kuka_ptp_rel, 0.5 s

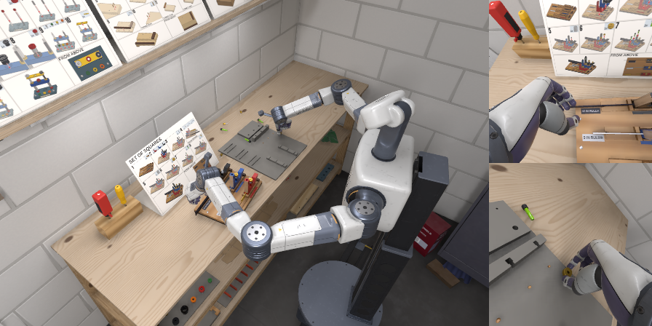R joints 86 60 -109 87 57 -87 125, 540 -496 30, -1 0 -100, 0 -100 0, 3, tips 15 36 124, 15 65 125, 7 44 68, -9 40 60, -20 39 55. L joints 86 36 -87 77 75 -62 67, 690 153 147, -13 -40 -91, -94 -25 24, 18, tips 15 -31 124, 21 -64 125, 4 -63 125, -12 -64 122, -27 -66 110. Torso joints 728. Base. Camera 172 970 1253, 26 -67 -70, -93 -36 -1

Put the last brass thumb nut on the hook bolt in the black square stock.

R: PTP_REL {A1 1.08, A2 0.78, A3 0.82, A4 1.03, A5 0.21, A6 -1.56, A7 -0.87}
R: GRIP(0.0)
R: SET_middle({middle_x 0.1, middle_y 0.1, middle_z -3.4})
R: SET_ring({ring_x -0.8, ring_y 0.8, ring_z -2.1})
R: SET_little({little_x -0.6, little_y 1.1, little_z -2.5})
L: PTP_REL {A1 -0.01, A2 -0.03, A3 0.00, A4 -0.07, A5 0.01, A6 0.01, A7 -0.04}
L: GRIP(18.3)
